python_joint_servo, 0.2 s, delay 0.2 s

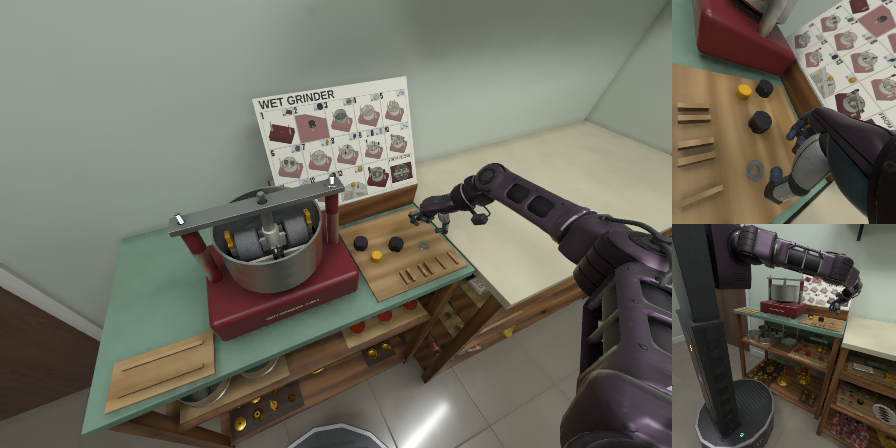R joints 71 56 -81 63 117 -58 -61, 558 -314 892, -2 1 -100, 57 82 0, 26, tips 13 13 91, 13 66 92, 5 36 62, -8 34 55, -18 32 50. Torso joints 672. Base. Head -8 46. Camera 131 -15 1394, 69 -9 -72, -14 -99 0
arm.servo_j([1.240, 0.974, -1.411, 1.092, 2.036, -1.017, -1.065])
arm.gripper.move(0.026)
arm.move_thumb(0.013, 0.013, 0.091)
arm.move_index(0.013, 0.066, 0.092)
arm.move_middle(0.005, 0.036, 0.062)
arm.move_ring(-0.008, 0.034, 0.055)
arm.move_little(-0.018, 0.032, 0.050)
torso.move(0.672)
base.move(0.000, 0.000, 0.000)
head.move(-0.138, 0.803)

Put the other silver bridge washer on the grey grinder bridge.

arm.servo_j([1.149, 0.953, -1.403, 1.038, 2.058, -0.946, -1.152])
arm.move_thumb(0.013, 0.013, 0.092)
arm.move_little(-0.018, 0.033, 0.049)
